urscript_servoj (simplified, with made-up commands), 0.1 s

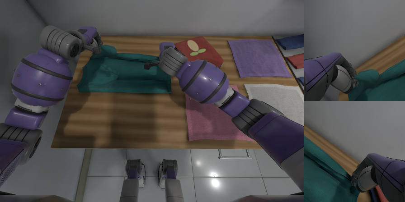R joints 61 23 -55 100 -5 -71 60, 579 -51 802, 28 0 -96, 96 -1 28, 0, tips 15 49 121, 20 57 126, 4 54 124, -13 51 122. L joints 47 33 -18 109 16 -65 28, 590 231 862, 29 0 -96, -96 1 -29, 0, tips 15 -44 121, 20 -57 125, 4 -54 124, -12 -51 122. Torso joints 406. Base. Head 0 66. Camera 154 0 1262, 41 0 -91, 0 -100 0
right: servoj([1.0686, 0.3986, -0.9604, 1.7534, -0.0875, -1.2390, 1.0505])
right: rq_move(255)
right: set_thumb([0.015, 0.049, 0.121])
right: set_index([0.020, 0.057, 0.126])
right: set_middle([0.004, 0.054, 0.124])
right: set_ring([-0.013, 0.051, 0.122])
left: servoj([0.8231, 0.5837, -0.3190, 1.9029, 0.2861, -1.1306, 0.4824])
left: rq_move(255)
left: set_thumb([0.015, -0.044, 0.121])
left: set_index([0.020, -0.057, 0.125])
left: set_middle([0.004, -0.054, 0.124])
left: set_ring([-0.012, -0.051, 0.122])
set_torso([0.406])
set_base([0.000, 0.000, 0.0000])
set_head([0.0013, 1.1499])

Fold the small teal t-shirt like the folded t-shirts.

right: servoj([1.0421, 0.4089, -0.9673, 1.7718, -0.1504, -1.2153, 1.0801])
right: set_thumb([0.019, 0.068, 0.110])
right: set_index([0.019, 0.038, 0.118])
right: set_middle([0.005, 0.047, 0.121])
left: servoj([0.7076, 0.6044, -0.2861, 1.9983, 0.2302, -1.0837, 0.5205])
left: set_thumb([0.019, -0.066, 0.110])
left: set_index([0.020, -0.040, 0.118])
left: set_middle([0.005, -0.048, 0.121])
set_base([0.000, 0.000, -0.0001])
